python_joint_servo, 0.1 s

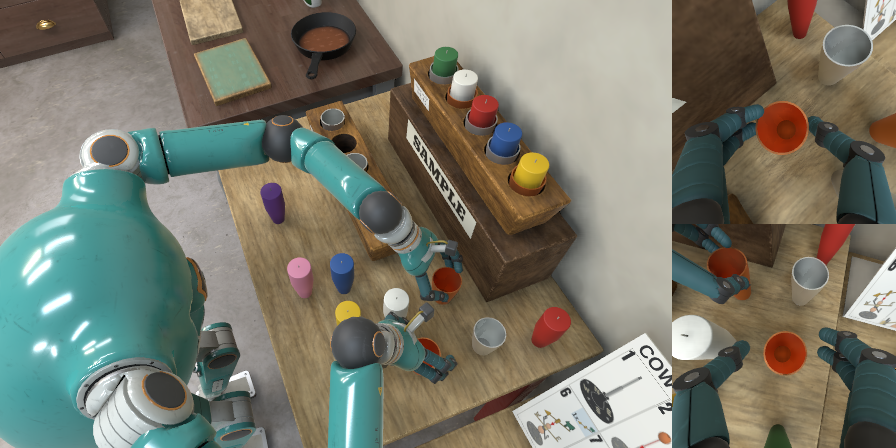R joints 66 76 -19 132 64 -89 133, 520 -243 108, 56 9 -82, 30 -95 10, 76, tips 0 -47 146, 12 46 146, -12 46 146. L joints 107 25 -59 81 -126 75 -58, 622 -134 81, 48 -33 -81, -67 -73 -10, 49, tips 0 33 145, 12 -30 146, -12 -36 146. Torso joints 366. Base. Camera 317 -478 934, 14 54 -83, 94 -34 -5
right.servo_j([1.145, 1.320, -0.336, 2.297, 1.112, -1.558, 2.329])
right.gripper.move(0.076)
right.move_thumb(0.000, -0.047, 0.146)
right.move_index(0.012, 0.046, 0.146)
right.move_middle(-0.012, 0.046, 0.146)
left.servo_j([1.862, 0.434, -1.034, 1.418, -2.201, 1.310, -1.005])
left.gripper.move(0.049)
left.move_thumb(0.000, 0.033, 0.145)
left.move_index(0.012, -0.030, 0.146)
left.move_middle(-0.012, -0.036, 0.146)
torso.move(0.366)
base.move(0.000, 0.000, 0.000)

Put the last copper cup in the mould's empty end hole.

right.gripper.move(0.077)
left.gripper.move(0.032)
left.move_thumb(0.000, 0.023, 0.143)
left.move_index(0.012, -0.025, 0.145)
left.move_middle(-0.012, -0.025, 0.145)
